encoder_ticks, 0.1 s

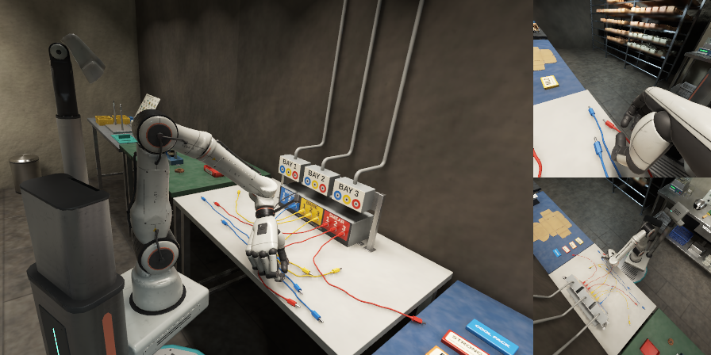R joints 27 -5 132 -72 91 141, 275 -328 60, 8 -44 -89, -97 -24 4, 4, tips 25 48 155, 25 85 156, 9 62 105, -14 57 94, -30 56 85. Torso joints 372. Base. Camera -457 -654 686, 81 47 -35, 52 -85 9
2358,1994,3553,1233,3084,3651,4,25,48,155,25,85,156,9,62,105,-14,57,94,-30,56,85,372,0,0,2048

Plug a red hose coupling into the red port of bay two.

2390,2009,3565,1243,3069,3699,4,24,47,154,25,85,156,9,62,105,-14,57,94,-30,56,85,372,0,0,2048
